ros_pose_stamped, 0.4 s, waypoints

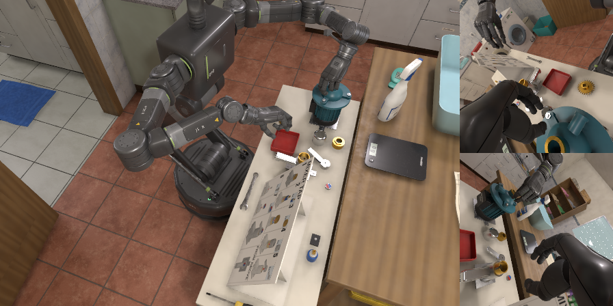R 436 -155 1064, 46 8 -88, 45 84 31, 35, tips 15 22 124, 23 72 126, 6 72 125, -10 40 66, -21 39 59. L 486 162 1018, 7 1 -100, 22 97 3, 21, tips 15 -29 124, 24 -65 125, 6 -65 125, -10 -40 66, -21 -39 60. Base. Camera 708 -831 1976, -33 46 -82, 85 53 -4
right_pose: {position: {x: 0.4358, y: -0.1549, z: 1.0636}, orientation: {x: 0.267, y: 0.933, z: 0.103, w: 0.217}}
right_gripper: {position: 0.0353}
right_thumb: {thumb_x: 0.0151, thumb_y: 0.0217, thumb_z: 0.1243}
right_index: {index_x: 0.0235, index_y: 0.0720, index_z: 0.1259}
right_middle: {middle_x: 0.0060, middle_y: 0.0718, middle_z: 0.1253}
right_ring: {ring_x: -0.0098, ring_y: 0.0399, ring_z: 0.0664}
right_little: {little_x: -0.0208, little_y: 0.0390, little_z: 0.0594}
left_pose: {position: {x: 0.4856, y: 0.1620, z: 1.0181}, orientation: {x: 0.113, y: 0.993, z: 0.010, w: 0.033}}
left_gripper: {position: 0.0206}
left_thumb: {thumb_x: 0.0152, thumb_y: -0.0291, thumb_z: 0.1244}
left_index: {index_x: 0.0237, index_y: -0.0649, index_z: 0.1253}
left_middle: {middle_x: 0.0063, middle_y: -0.0647, middle_z: 0.1254}
left_ring: {ring_x: -0.0097, ring_y: -0.0401, ring_z: 0.0658}
left_little: {little_x: -0.0209, little_y: -0.0393, little_z: 0.0598}
base: {forward: 0.0000, left: 0.0000, turn_left: 0.000}

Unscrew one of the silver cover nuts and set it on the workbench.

right_pose: {position: {x: 0.4359, y: -0.1558, z: 1.0635}, orientation: {x: 0.267, y: 0.933, z: 0.104, w: 0.217}}
right_gripper: {position: 0.0357}
right_thumb: {thumb_x: 0.0153, thumb_y: 0.0211, thumb_z: 0.1245}
right_middle: {middle_x: 0.0060, middle_y: 0.0720, middle_z: 0.1253}
right_ring: {ring_x: -0.0107, ring_y: 0.0400, ring_z: 0.0660}
right_little: {little_x: -0.0211, little_y: 0.0383, little_z: 0.0595}
left_pose: {position: {x: 0.4947, y: 0.1382, z: 1.0096}, orientation: {x: 0.357, y: 0.934, z: 0.000, w: -0.001}}
left_thumb: {thumb_x: 0.0151, thumb_y: -0.0292, thumb_z: 0.1244}
left_index: {index_x: 0.0237, index_y: -0.0648, index_z: 0.1253}
left_middle: {middle_x: 0.0063, middle_y: -0.0646, middle_z: 0.1254}
left_ring: {ring_x: -0.0097, ring_y: -0.0402, ring_z: 0.0655}
left_little: {little_x: -0.0206, little_y: -0.0393, little_z: 0.0600}
